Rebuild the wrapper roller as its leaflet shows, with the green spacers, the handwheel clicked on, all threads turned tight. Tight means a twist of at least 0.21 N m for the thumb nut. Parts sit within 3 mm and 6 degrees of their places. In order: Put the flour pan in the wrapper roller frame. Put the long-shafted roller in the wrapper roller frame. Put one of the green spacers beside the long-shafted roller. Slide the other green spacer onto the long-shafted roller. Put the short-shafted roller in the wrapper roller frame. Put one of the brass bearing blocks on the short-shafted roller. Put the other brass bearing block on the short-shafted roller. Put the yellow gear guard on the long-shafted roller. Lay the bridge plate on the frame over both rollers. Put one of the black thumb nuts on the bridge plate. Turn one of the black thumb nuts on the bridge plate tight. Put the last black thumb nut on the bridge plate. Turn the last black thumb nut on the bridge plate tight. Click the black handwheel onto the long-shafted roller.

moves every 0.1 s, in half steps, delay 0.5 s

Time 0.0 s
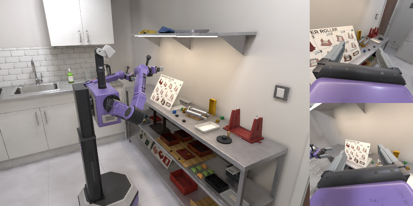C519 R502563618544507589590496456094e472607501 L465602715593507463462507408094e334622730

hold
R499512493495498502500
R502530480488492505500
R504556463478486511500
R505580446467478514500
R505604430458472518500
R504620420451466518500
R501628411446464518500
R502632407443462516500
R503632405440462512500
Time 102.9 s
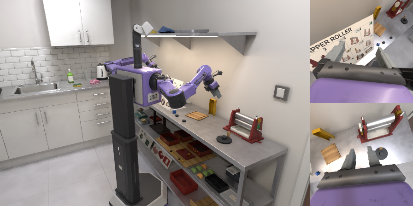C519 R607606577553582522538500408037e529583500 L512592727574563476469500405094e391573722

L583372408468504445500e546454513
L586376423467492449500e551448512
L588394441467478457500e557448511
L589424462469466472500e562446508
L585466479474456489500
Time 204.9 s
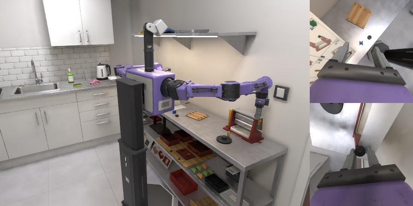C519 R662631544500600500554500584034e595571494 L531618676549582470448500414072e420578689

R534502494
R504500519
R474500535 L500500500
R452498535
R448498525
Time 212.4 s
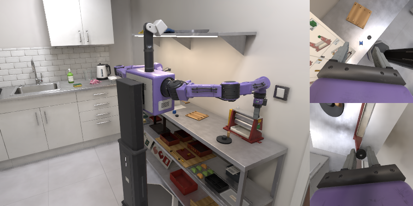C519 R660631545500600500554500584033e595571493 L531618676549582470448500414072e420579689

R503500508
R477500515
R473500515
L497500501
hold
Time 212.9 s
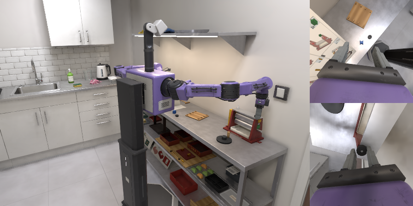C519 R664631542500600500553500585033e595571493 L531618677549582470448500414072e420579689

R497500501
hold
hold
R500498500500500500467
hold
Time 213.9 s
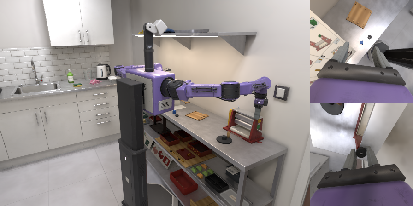C519 R662632544500600500553500585028e595571493 L531618677549582470448500414072e420579689

R500500500500520500500
R500500500500530500500
R500500500500534500500
R500500500500536500500
R500500500500534500500
R500500500500534500500
R500500500500534500500
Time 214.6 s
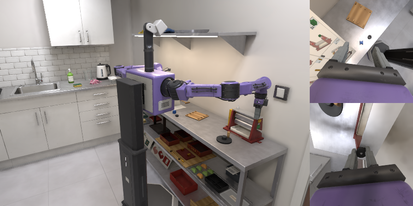C519 R662632544500600500558500581027e595571493 L531618677549582470448500414072e420579689

R500500500500536500500
R500500500500536500500
R500500500500536500500
R500500500500534500500
R500500500500534500500
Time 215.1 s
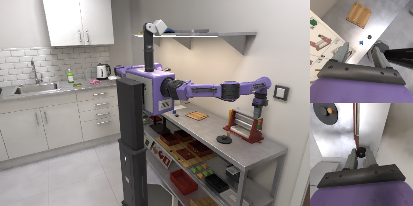C519 R662632544500600500576500565027e595571493 L531618677549582470448500414072e420579689

R500500500500534500500
R500500500500536500500
R500500500500536500500
R500500500500536500500
R500498500500534500500e499506497
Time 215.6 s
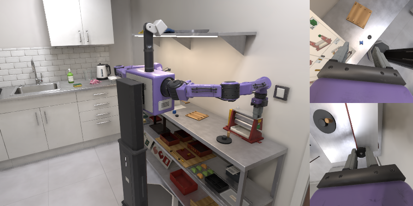C519 R662632544500600500589500545027e595571493 L531618677549582470448500414072e420579689

R500498500500528500500
R500498500500522500500
R502498501500518500500
R502498501500516500500
R502498501500514500500
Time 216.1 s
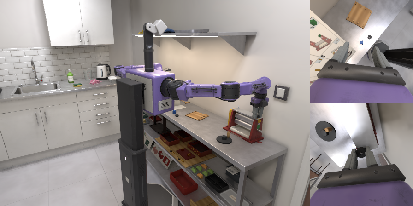C519 R662632544500600500597500523027e595572493 L531618677549582470448500414072e420579689

R502498501500514500500
R500500500500498500500
R500500500500496500500
hold
hold
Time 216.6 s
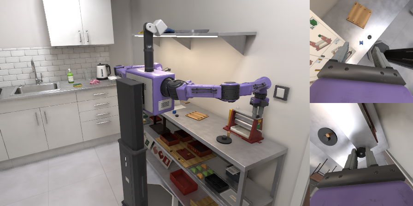C519 R662632543500600500600500510027e595572493 L531618677549582470448500414072e420578689

hold
R500500500500512500500
R500500500500524500500
R500500500500526500500
hold
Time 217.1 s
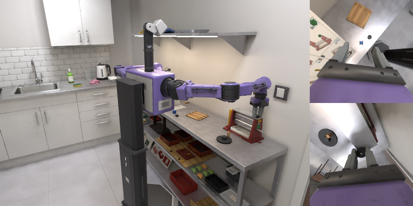C519 R662632543500600500600500508027e595572493 L531618677549582470448500414072e420578689

hold
hold
hold
R500500500500504500519 L502478511500488500500
R500496500 L506454524500474500500
R499476502 L511426545500454500500
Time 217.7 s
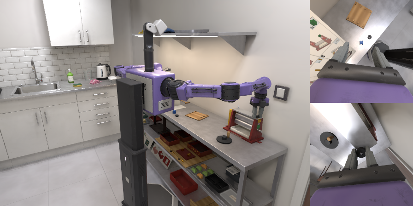C519 R662632544500600500600500499027e595572493 L531618677549582470448500414072e420578689

R493454508504502500500 L516412566500440500500
R464448538519508496500 L519426591500430500500
R430456572534518494500 L521452607500428500500
R401472603550526491500 L519478601500440500500
R383482620559530491500 L515490585501454498500
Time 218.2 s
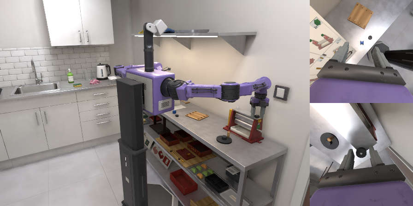C519 R662632544500600500600500497046e595572493 L531616678551582473453500412072e420578689

R374490628562532489500 L509498555
R369490630562532489500
R367492629555532491500
R367492629545532494504 L500500504
R367494625532532495500
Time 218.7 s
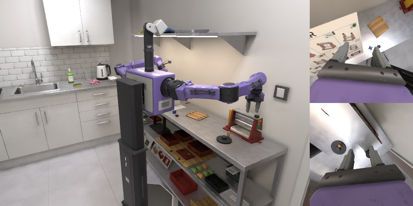C519 R654624552504599514599497489046e591573487 L535603695557582496494500400072e422576690

R367496623520532497500
R366498620511534500500
R367500618506534500500e579458607
R368500615504534501500e583450641
R368504615504534501500
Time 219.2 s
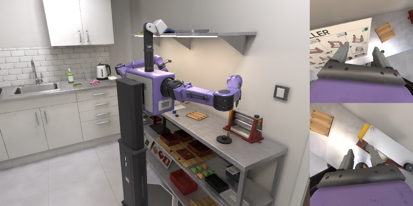C519 R630622577519587546594497466050e583579477 L536603702558582503505500400072e423576691

R369512613500534504500
R370528611495532509500
R373552603487532517500
R375574598481530523500
R380594589475528531500
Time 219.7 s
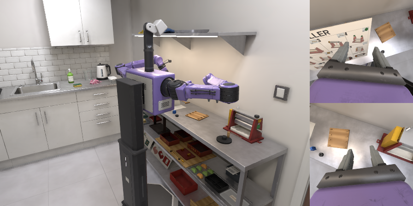C519 R604622601531583547584499445050e594572492 L536603702558582503506500400072e423576691

R382606584473526537500
R386614581472524539500
R386616579472524541500
R392612576472524539500
R398604570475522538500
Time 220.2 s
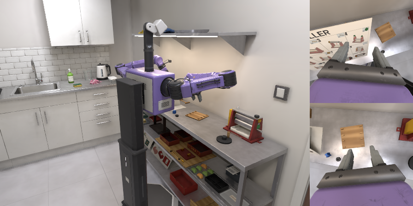C519 R580629623535587534569501428050e603565533 L536603702558582503506500400072e423576691

R416586558479518533500
R436566544484514524500
R462540526492508516500
R482522513
R494508504
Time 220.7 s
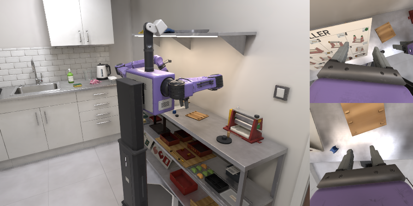C519 R558650640516598512555501416050e595578566 L536603702558582503505500400072e423576691

hold
hold
hold
R502514501
R502528501
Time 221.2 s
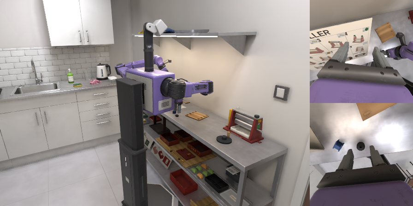C519 R545663648501600500547500412050e586589577 L536603702558582503505500400072e423576691

R502540501498500499500
R501544503
R500542500
R500538500
R500524500
hold
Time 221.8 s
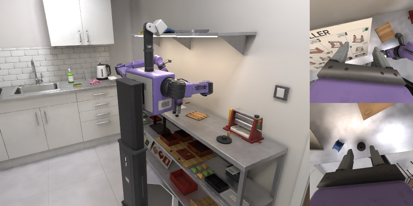C519 R545665648500600500547500412050e586591577 L536603702558582503505500400072e423576691

hold
hold
R500500500500500500460
R500500500500500500460
R501500498500500500460
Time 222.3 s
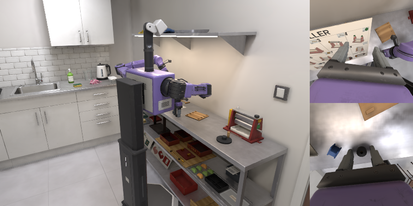C519 R545673649500600499547499412050e584595578 L536603702558582503505500400072e423576691

R501500498500500500490
R501498498500500500490
R500484500500500500490
R500470500
R500458500
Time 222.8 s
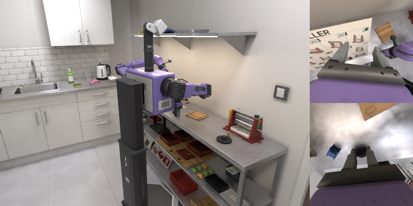C519 R545673649500600499547499412027e584595578 L536603702558582503505500400072e423576691

R500458500
R500468500
hold
hold
hold
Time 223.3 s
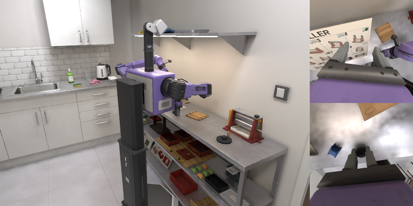C519 R545671649500600500547499412027e584594578 L536603702558582503505500400072e423576691

hold
R512480492500506500500
R527458485500514500500
R549426474500526500500
R564404462500536500500
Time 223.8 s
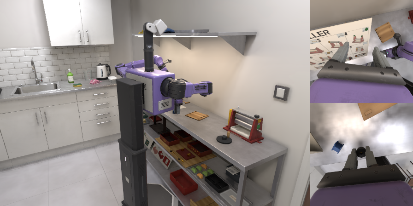C519 R545666649500600499547499412027e585591578 L536603702558582503505500400072e423576691

R577384455500544500500
R583374450500548500500
R588368450498552499500
R589366446497552501500
R596370445497556501500e533446420
R605382439498560499500e529452413
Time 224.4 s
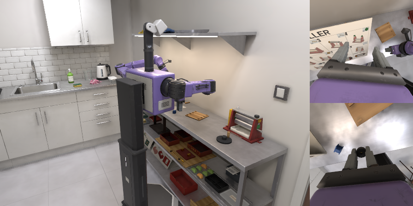C519 R551657645500600500536500407027e590586573 L536603702558582503505500400072e423576691

R618408432498568499500
R629434425498574499500
R640460419498580499500
R645480416498584499500
R649494413498586499500
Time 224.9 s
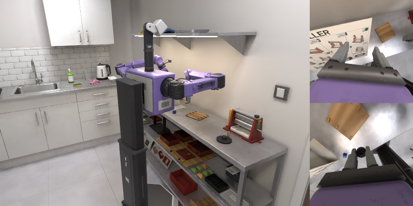C519 R569631635500600500503500400027e599574557 L536603702558582503505500400072e423576691

R649500413498586499500
R649506413498586499500
R649510413498586499500
R648516415498584499500
R648522415498584499500
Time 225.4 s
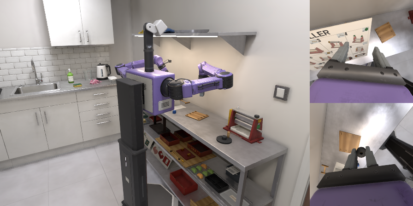C519 R591619623500600500460500409027e604569538 L536603702558582503505500400072e423576691

R640524419500580500500
R630526423501574498500
R607522438499562497500
R582516452499548497500
R550510470
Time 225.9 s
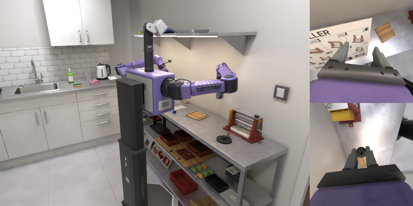C519 R623619604500600499413499451027e604571523 L536603702558582503505500400072e423576691

hold
R508502495500506500500
hold
hold
hold
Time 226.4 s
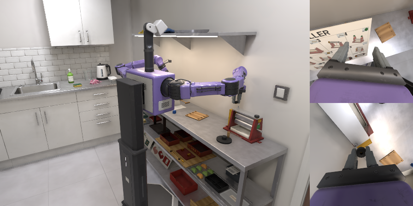C519 R647624590499600499400499497027e604574519 L536603702558582503505500400072e423576691

hold
hold
R498508499
R498516499
R498522499
R500522500501500498500
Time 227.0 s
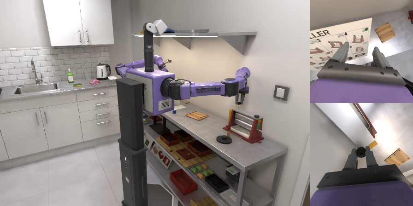C519 R650624588499600499400499504027e604574519 L536603702558582503505500400072e423576691

R500522500
R500522500
R500516500
hold
hold
hold
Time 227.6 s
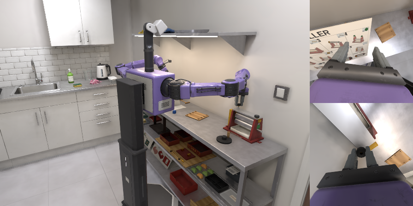C519 R650628588500600499400500504027e604575518 L536603702558582503505500400072e423576691

R500500500500528500500
R500500500501558498500
R500500500501594498500
R500500500501614498500e501518498
R500500500501606498500
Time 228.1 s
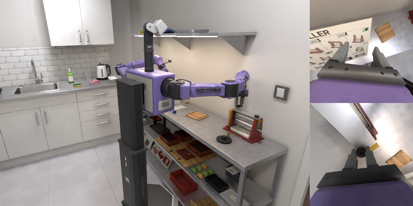C519 R650630588500600499400500504027e604576518 L536603702558582503505500400072e423576691

R498500499501584498500
R498500499501564498500
R498500499501554498500
R497498501501550498500e499516502 Le500498500
R497498501501548498500e499550508 Le499498502
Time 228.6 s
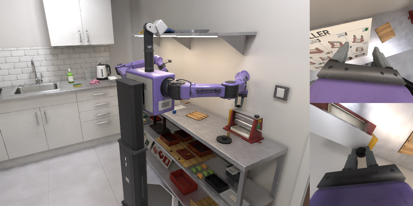C519 R650630588500600500414500551027e604578518 L536603702558582503505500400072e423576691

R497498501501548498500e497578514
R497498501500548500512e491594522
R497500501500532500500 L497500501500498500500
R498502499500506500500
R501502498500456500500
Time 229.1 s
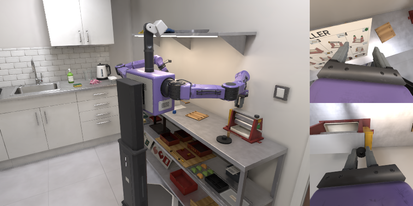C519 R650630588500600500444500583027e604580518 L536603702558582503505500400072e423576691

R503502499500410500500 L501500498
R501500498500374500500
R500498500500360500497e502482494
R498498499500360500500
R500498500500374500497
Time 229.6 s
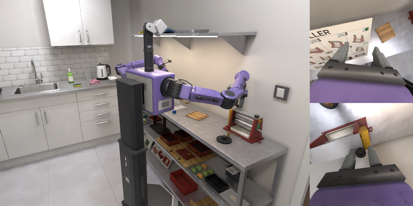C519 R649630588500600500461500592039e603593521 L536603702558582503506500400072e423576691

R507500494500410500500
R513500494
R512500513
R506500534
R496500539
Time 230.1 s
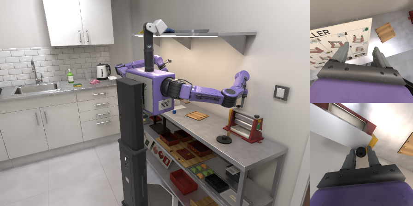C519 R650630588500600500406500533033e604590520 L536603702557582504506500400072e423576691

R484500524
R478502490
R480500456
R493500440
R502498443
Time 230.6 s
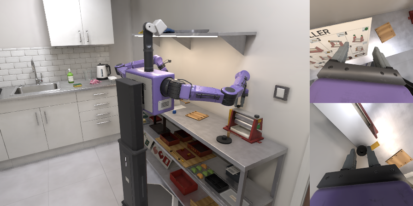C519 R650630590500600500400500503033e604588521 L536603702558582504506500400072e423576691

R513498473
R521498508
R518502543
R507504560
R495502552
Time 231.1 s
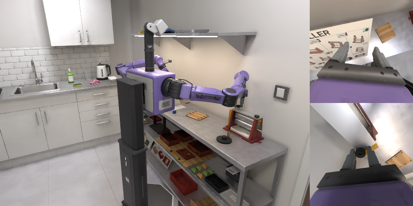C519 R649630587501600500400501503034e604588518 L537603702557582503506500400072e423576691

R485502528
R480502490
R480500456
R493498440
R502498443
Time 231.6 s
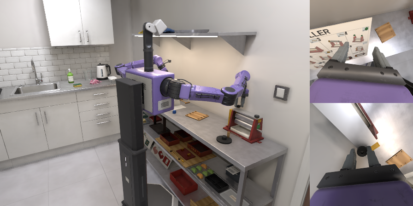C519 R650630590500600500400500503034e604588521 L535603702558582504506500400072e423576691

R513498473
R521498508
R518500543
R508500563e507504560
R495500554
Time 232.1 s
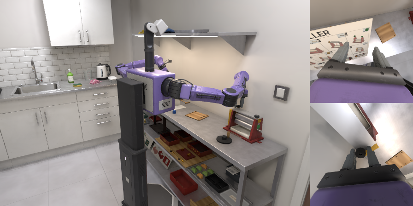C519 R649631587501600500400501503034e604588518 L537603702557582503506500400072e423576691

R485500528
R480500490
R480500456
R493498440
R502498445
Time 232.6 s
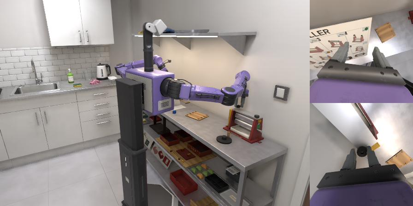C519 R650630590500600500400500503034e604588521 L535603702558582504506500400072e423576691

R503498480
R502498516
R503500531
hold
hold
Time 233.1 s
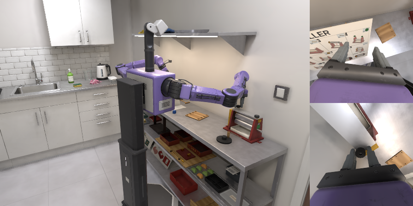C519 R649631587501600500400501503034e604589518 L537603702557582503506500400072e423576691

hold
hold
hold
R507500494
R513502494
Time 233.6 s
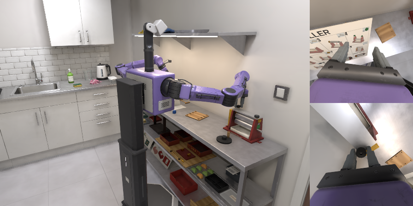C519 R650631588500600500400500504033e604589519 L536603702557582503506500400072e423576691

R512502513
R506502534
R496502539
R484502524
R478502490
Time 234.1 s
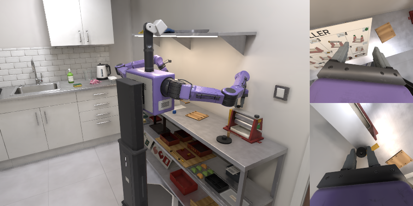C519 R650630588500600500400500504033e604589519 L536603702557582504506500400072e423576691

R480500456
R493498440
R502498443
R511498472
R521498508
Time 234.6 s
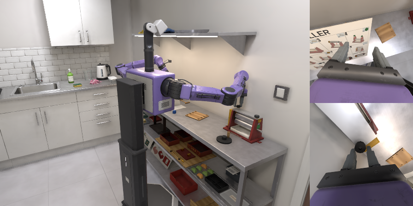C519 R649631593500600500400500504033e604588523 L536603702557582504506500400072e423576691

R518500543
R507502560
R495502552
R484502530
R480502490
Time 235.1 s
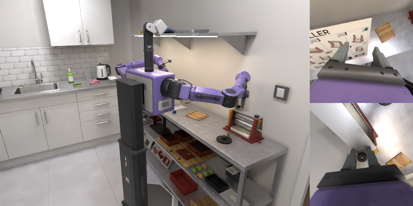C519 R650631584501600500400501504033e603589515 L536603701558582504506500400072e423576691

R480500456
R493498440e491508445
R502498443
R513498473
R519498507
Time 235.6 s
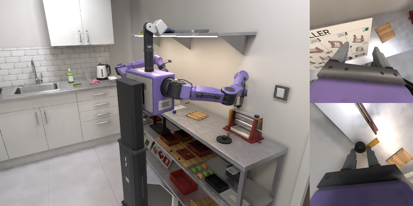C519 R649631593500600500400500503033e604588523 L536603702557582504506500400072e423576691

R516500542
R507502560
R495502554
R485500528
R480500490
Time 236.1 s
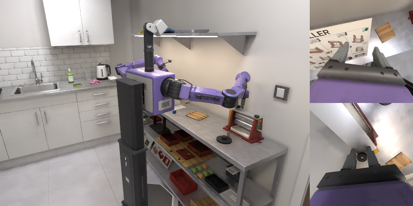C519 R650631584500600500400500504033e603589515 L536603702557582504506500400072e423576691

R480500456
R493498440
R502498443
R511498472
R521498508
